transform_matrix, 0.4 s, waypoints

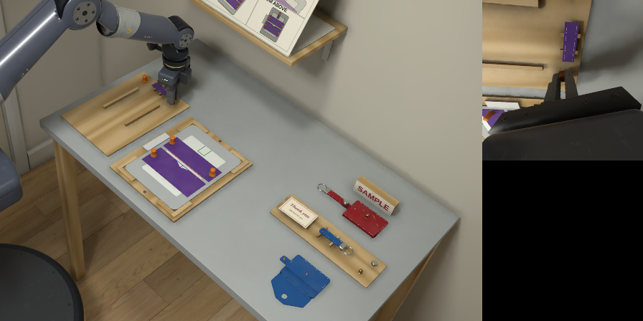R 656 -78 22, 0 0 -100, 93 36 0, 11. Base. Camera -298 -1020 1212, 56 40 -73, 67 -73 13
matrix: -0.360 0.933 -0.001 0.656 0.933 0.360 0.002 -0.078 0.003 0.000 -1.000 0.022; gripper: 0.011
base: 0.000 0.000 0.000

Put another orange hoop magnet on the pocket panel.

matrix: -0.354 0.935 0.002 0.641 0.935 0.354 0.003 -0.091 0.002 0.003 -1.000 0.052; gripper: 0.000
base: 0.000 -0.001 0.001
